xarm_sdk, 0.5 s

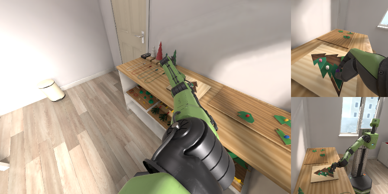R 317 -734 76, 0 -44 -90, -100 2 -1, 2, tips 16 35 124, 16 60 125, 6 45 63, -10 43 56. Base. Head -49 46. Camera 103 -61 562, 46 -52 -72, -75 -66 0
arm.set_servo_cartesian([317.3, -733.8, 76.1, -179.5, -26.0, -91.4])
arm.set_gripper_position(18)
arm.move_thumb(15.9, 35.1, 124.4)
arm.move_index(16.1, 59.5, 125.4)
arm.move_middle(6.5, 44.7, 63.1)
arm.move_ring(-10.1, 43.2, 55.5)
base.move(0.0, 0.0, 0.0)
head.move(-48.6, 45.8)

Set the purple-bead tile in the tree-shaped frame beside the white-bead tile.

arm.set_servo_cartesian([321.2, -729.3, 52.9, -180.9, -29.0, -88.0])
arm.set_gripper_position(0)
arm.move_thumb(17.3, 49.2, 119.9)
arm.move_index(18.2, 45.7, 120.6)
arm.move_middle(6.5, 44.8, 63.1)
arm.move_ring(-10.0, 42.5, 56.2)
base.move(-0.1, 0.0, 0.0)
